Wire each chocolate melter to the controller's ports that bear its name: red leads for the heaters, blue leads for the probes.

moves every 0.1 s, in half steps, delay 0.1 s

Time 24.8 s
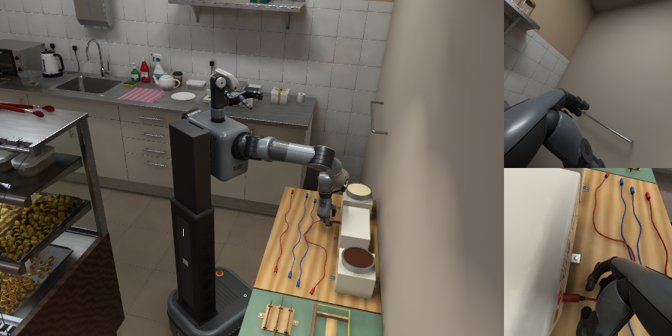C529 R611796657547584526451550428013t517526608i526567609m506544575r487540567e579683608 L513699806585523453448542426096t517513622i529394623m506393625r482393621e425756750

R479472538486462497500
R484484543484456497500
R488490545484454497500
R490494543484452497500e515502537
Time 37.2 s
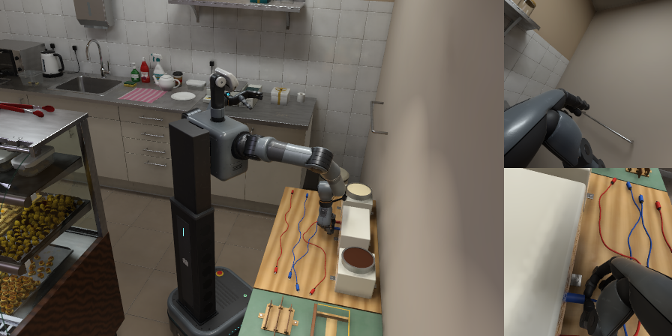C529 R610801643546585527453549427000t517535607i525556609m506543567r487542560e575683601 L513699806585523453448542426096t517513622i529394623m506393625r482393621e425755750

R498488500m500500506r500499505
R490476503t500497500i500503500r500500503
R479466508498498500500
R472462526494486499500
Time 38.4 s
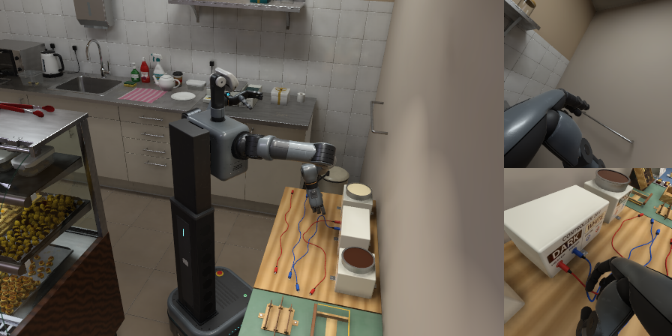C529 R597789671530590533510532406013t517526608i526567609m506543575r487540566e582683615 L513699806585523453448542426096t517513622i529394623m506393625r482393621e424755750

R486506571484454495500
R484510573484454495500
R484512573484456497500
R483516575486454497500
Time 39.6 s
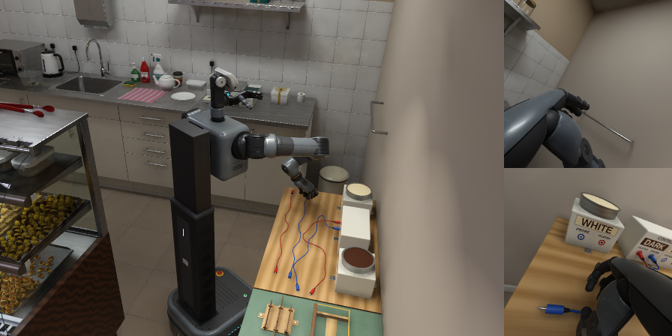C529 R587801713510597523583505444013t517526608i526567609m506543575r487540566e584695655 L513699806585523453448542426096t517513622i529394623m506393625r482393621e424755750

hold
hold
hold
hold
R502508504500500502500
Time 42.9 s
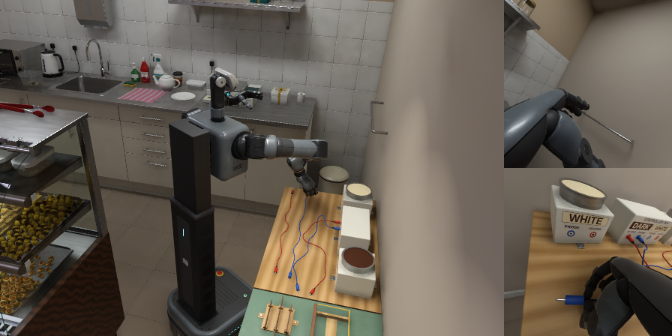C529 R591799718512595528552518417000t517536607i524553609m506544567r487541559e583699656 L513699806585523453448542426096t517513622i529394623m506393625r482393621e425755750

R510488495511546509500
R510490495511546509500
R510492495511546509500
R510494495509544509500t501504499i500496498
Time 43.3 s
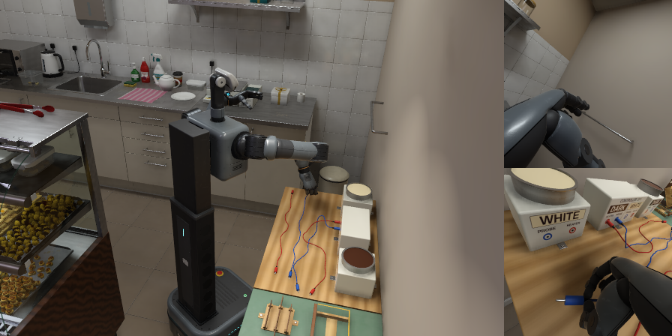C529 R593797717516594530523526406000t517536607i524553609m506544567r487541559e583701654 L513699806585523453448542426096t517513622i529394623m506393625r482393621e425755750

R512496495509546509500t501503499i500497499
R512498495511546509500
R512498495511544509500
R512500495511544509500r500500501
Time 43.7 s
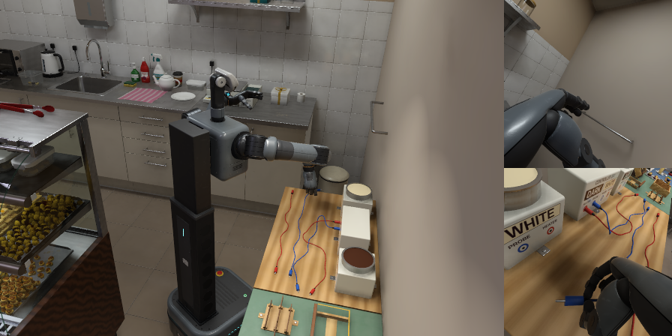C529 R597796716521593531483535408000t517536607i524553609m506544567r487541559e583703650 L513699806585523453448542426096t517513622i529394623m506393625r482393621e425755750

R512504495511546509500
R512504495511546509500
R512504495509540507500
R510504497510534505500
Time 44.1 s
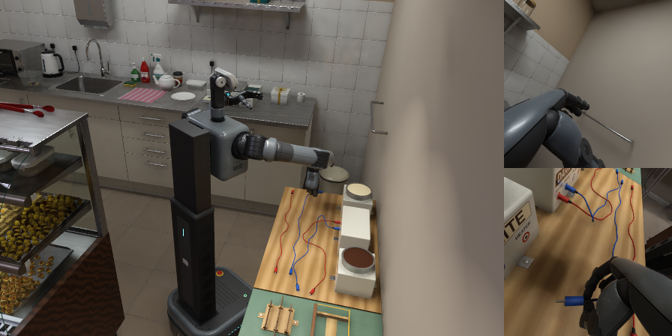C529 R600797715526592530452539422000t517536607i524553609m506544567r487541560e583706647 L513699806585523453448542426096t517513622i529394623m506393625r482393621e425755750

R508504499508526505500
R506504499504518504500
R502502500504510502500
R500500500
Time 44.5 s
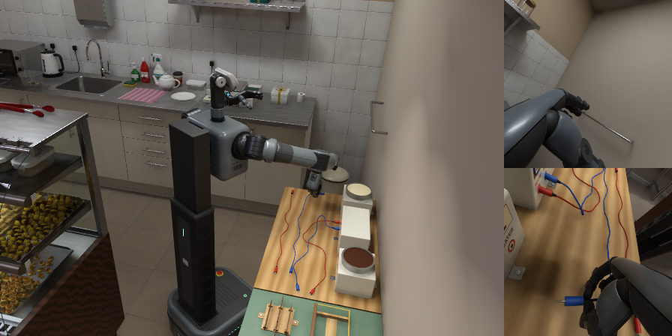C529 R601798715528592529440540431000t517536607i524553609m506544567r487541560e583707646 L513699806585523453448542426096t517513622i529394623m506393625r482393621e425755750

R500500498500502500500
hold
hold
R514504497500502498500
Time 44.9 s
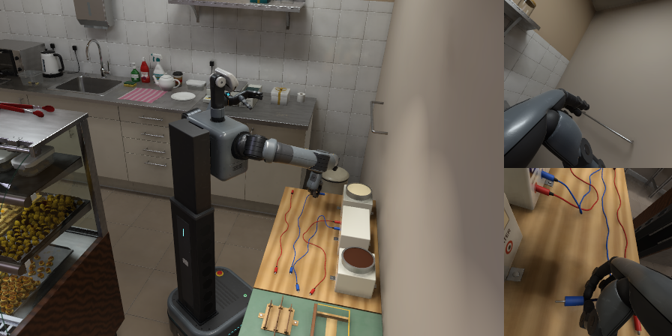C529 R601798715528591529438541432000t517536607i524553609m506544567r487541560e583707645 L513699806585523453448542426096t517513622i529394623m506393625r482393621e425755750

R529508494498504496500
R541512490499506494500
R547512488499508492500
R545510488499508494500
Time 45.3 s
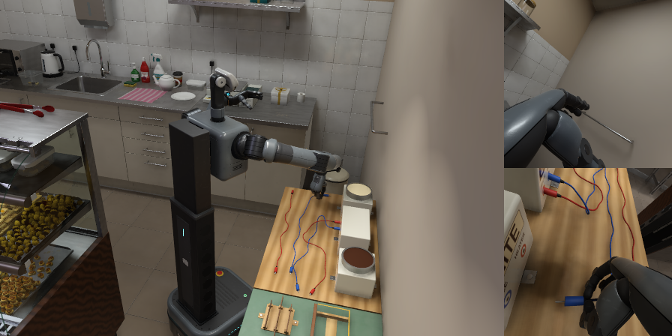C529 R610800713533590527437542435000t517536607i524553609m506544567r487541560e583708646 L513699806585523453448542426096t517513622i529394623m506393625r482393621e425755750

R539508491498506496500
R531504495
R522502496500502498500
R512500497
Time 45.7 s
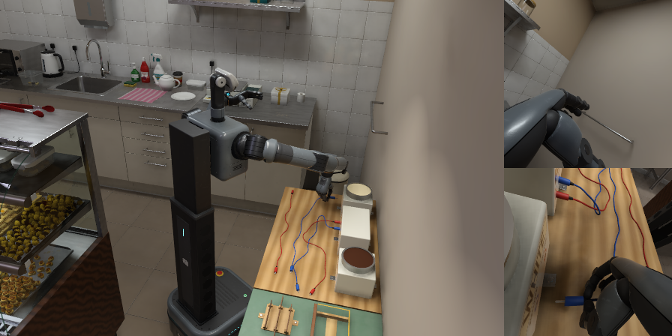C529 R616801711535590525436543436000t517536607i524553609m506544567r487541560e582709648 L513699806585523453448542426096t517513622i529394623m506393625r482393621e425755750

hold
hold
hold
R510498497500500498500
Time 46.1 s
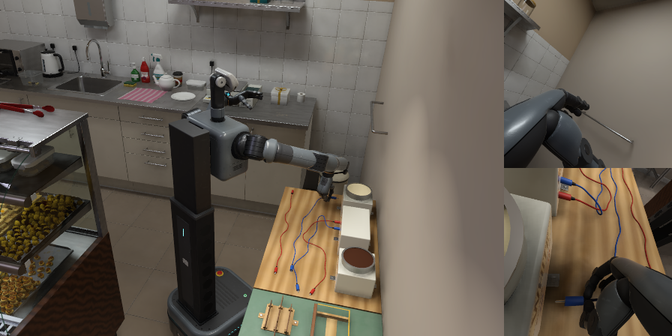C529 R617802711536590525436543437000t517536607i524553609m506544567r487541560e582709648 L513699806585523453448542426096t517513622i529394623m506393625r482393621e425755750

R520498496
R520500498500500498500
R512500499
R510498497
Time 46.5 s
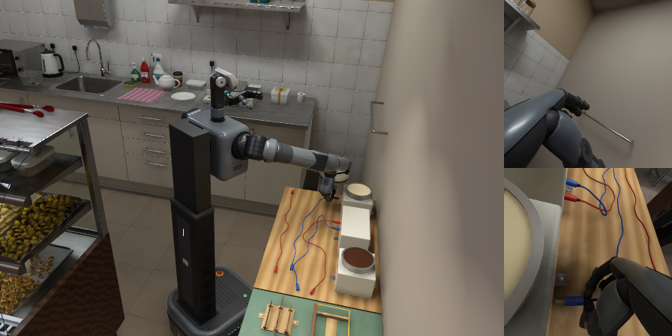C529 R621802711537589525437544437000t517536607i524553609m506544567r487541560e582710649 L513699806585523453448542426096t517513622i529394623m506393625r482393621e425755750

R510498497
R510500499500502500500
R510500499
R514500497500502500500
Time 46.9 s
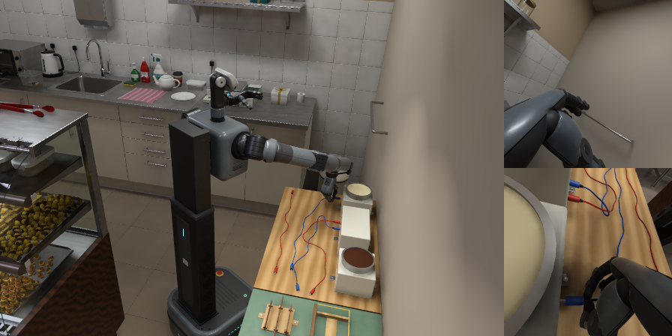C529 R623801710537589525436544437000t517536607i524553609m506544567r487541560e582710650 L513699806585523453448542426096t517513622i529394623m506393625r482393621e424755750

R514500497t501504499i500496498r500500499
R512500497i500495497m500500499
Rt502505498i500494496m500500498r500501498
R506500497t502505498i500493496r500501498 L502500498
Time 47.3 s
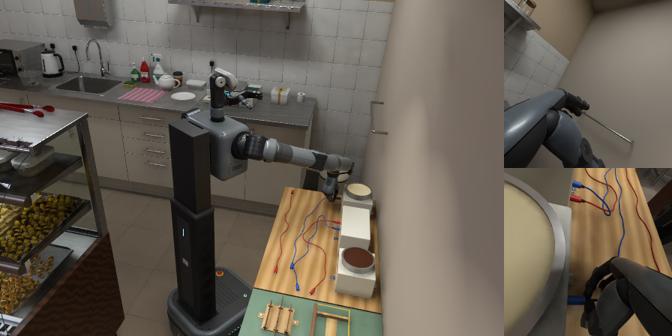C529 R624801710537589525436544437000t516537607i525554610m506544566r487542559e582710651 L513699806585523453448542426096t517513622i529394623m506393625r482393621e424755750

R506500497500502500500t502506497i499492495m500500498r500501498
R504500498t502505498
R504500498
Rt502505498
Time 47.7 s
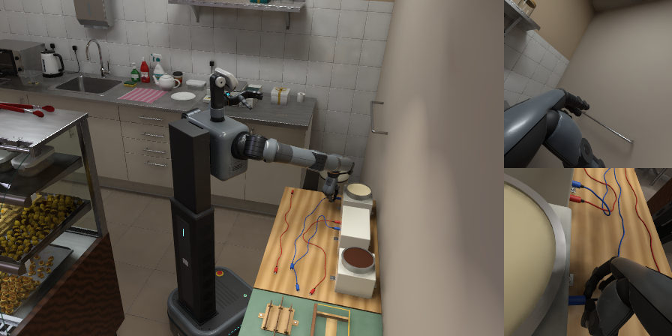C529 R624801710537590525435544438000t516538607i525554610m506544564r486543557e582710651 L513699806585523453448542426096t517513622i529394623m506393625r482393621e425755750

R510500497501498494500
R514500497499500490500
R518498496497500488500
R523498494497500486500
